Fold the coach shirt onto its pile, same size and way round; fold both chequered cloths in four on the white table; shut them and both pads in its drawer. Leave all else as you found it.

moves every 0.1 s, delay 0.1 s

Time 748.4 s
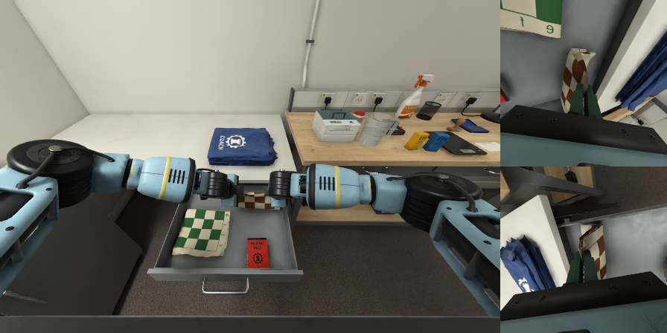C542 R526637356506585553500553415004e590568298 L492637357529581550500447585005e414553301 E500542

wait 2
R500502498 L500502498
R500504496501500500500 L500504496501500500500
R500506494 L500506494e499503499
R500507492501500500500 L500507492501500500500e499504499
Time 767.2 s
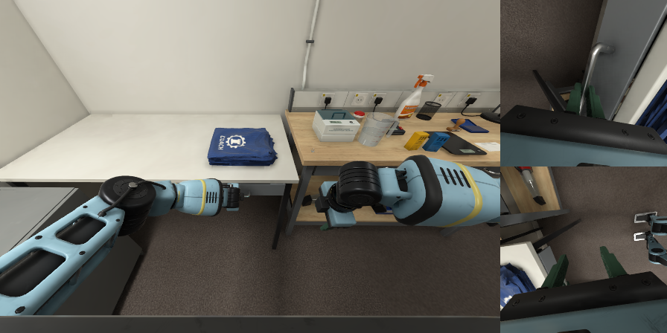C542 R556617319500597525500525403060e626555277 L484663374500578562499438578012e435575300 E500542

L500500505
L500500504
L500500504
L500500504
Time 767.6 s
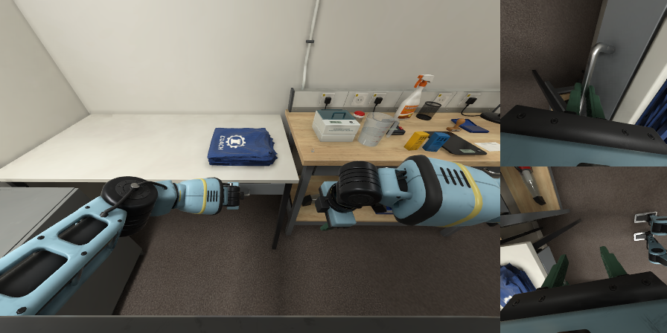C542 R556617319500597525500525403060e626555276 L484663376500578562499438578012e435576300 E500542

L500500504
L500500505
L500500506
L500500501500500500500
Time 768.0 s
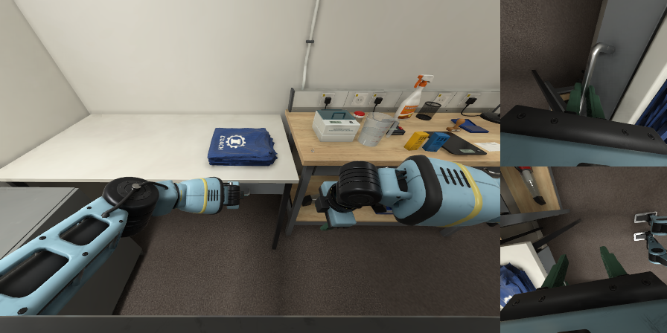C542 R556617319500597525500525403060e626555277 L484663377500578562499438578012e436576300 E500542

hold
hold
hold
L500500501
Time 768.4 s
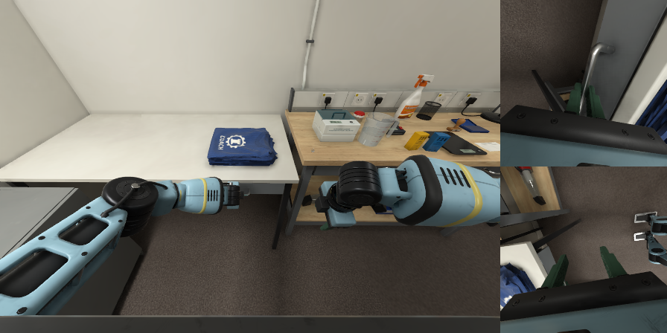C542 R556617319500597525500525403060e626555277 L484663376500578562499438578012e436576300 E500542

hold
L500500501501501500504
hold
L500499501501501500510
